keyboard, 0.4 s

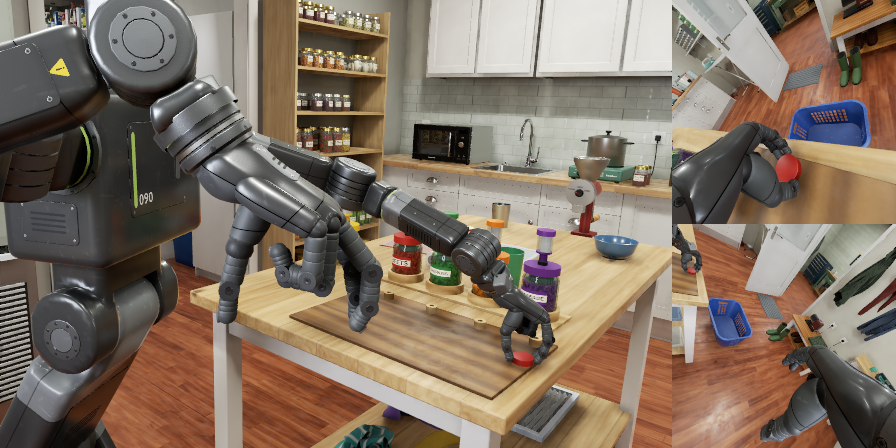R -30 165 422, 0 100 0, 100 0 1, 91, tips 15 -6 124, 24 100 125, 6 100 125, -10 41 66, -21 39 60. L 372 457 968, 0 100 0, -100 0 -1, 35, tips 15 -20 124, 24 -70 126, 6 -71 125, -10 -41 61, -21 -40 55. Base. Camera 480, 1 21 98, 100 -3 0

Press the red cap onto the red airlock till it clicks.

L> a12 r35 w39 q1 x15 ring 0 0 -1 little 0 -1 -2
